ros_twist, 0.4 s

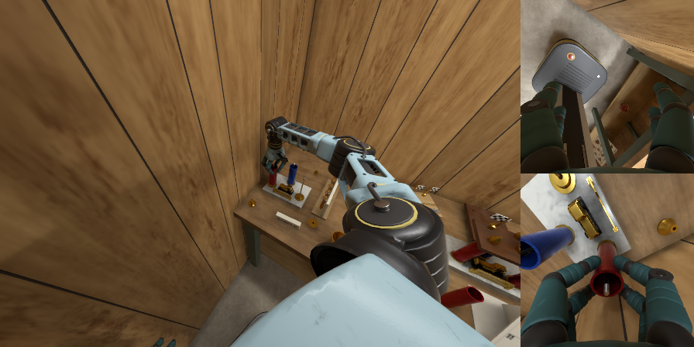R 511 -498 896, 0 0 -100, 26 97 0, 13, tips 19 -15 129, 19 15 130, -19 15 130, -19 -15 130. L 240 171 793, 11 -37 -92, 67 -65 34, 112, tips 19 66 131, 19 -66 131, -19 -66 131, -19 66 131. Base. Head -42 45. Camera 113 -56 1458, 53 -47 -71, -67 -74 0

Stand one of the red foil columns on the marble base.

right_twist: {linear: {x: -0.001, y: 0.000, z: -0.017}, angular: {x: 0.00, y: 0.00, z: 0.00}}
right_gripper: {position: 0.000}
right_thumb: {thumb_x: 0.000, thumb_y: 0.000, thumb_z: 0.000}
right_index: {index_x: 0.000, index_y: 0.000, index_z: 0.000}
right_middle: {middle_x: 0.000, middle_y: 0.000, middle_z: 0.000}
right_ring: {ring_x: 0.000, ring_y: 0.000, ring_z: 0.000}
left_twist: {linear: {x: 0.000, y: 0.000, z: 0.000}, angular: {x: 0.00, y: 0.00, z: 0.00}}
left_gripper: {position: 0.112}
left_thumb: {thumb_x: 0.000, thumb_y: 0.000, thumb_z: 0.000}
left_index: {index_x: 0.000, index_y: 0.000, index_z: 0.000}
left_middle: {middle_x: 0.000, middle_y: 0.000, middle_z: 0.000}
left_ring: {ring_x: 0.000, ring_y: 0.000, ring_z: 0.000}
cmd_vel: {linear: {x: 0.000, y: 0.000}, angular: {z: 0.000}}
head: {pan: 0.00, tilt: 0.00}
